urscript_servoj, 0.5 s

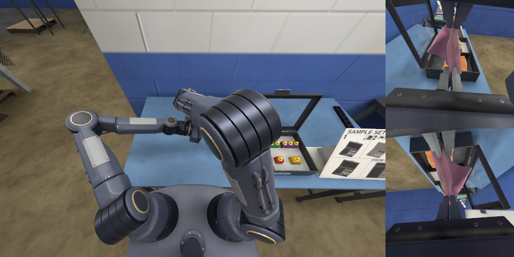R joints -67 47 -43 97 -33 87 -51, 403 -148 286, -1 -81 -58, 100 -1 0, 3. L joints 30 66 58 114 7 14 -95, 401 -104 198, 0 -95 -30, -100 0 0, 4. Torso joints 590. Base. Head 0 54. Camera 46 2 743, 58 0 -81, 0 -100 0
servoj([-1.1665, 0.8252, -0.7508, 1.6861, -0.5799, 1.5158, -0.8944]) # right
rq_move(248) # right
servoj([0.5276, 1.1599, 1.0070, 1.9928, 0.1168, 0.2388, -1.6641]) # left
rq_move(245) # left
set_torso([0.590])
set_base([0.000, 0.000, 0.0000])
set_head([0.0004, 0.9492])

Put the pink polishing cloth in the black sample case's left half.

servoj([-1.0844, 0.5729, -0.7581, 1.7890, -0.5485, 1.3539, -0.9886]) # right
rq_move(255) # right
servoj([0.1476, 0.8199, 0.7368, 1.9339, 0.1654, 0.3142, -1.3831]) # left
rq_move(240) # left
set_head([-0.0021, 0.9485])
